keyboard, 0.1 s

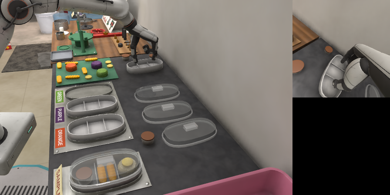R -2 506 1174, 0 100 0, 93 0 38, 49, tips 21 18 177, 21 115 178, 9 62 105, -14 57 94, -30 56 85. Base. Camera 563, 1 54 84, 100 -1 0

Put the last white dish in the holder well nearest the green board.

> f6 s1 x1
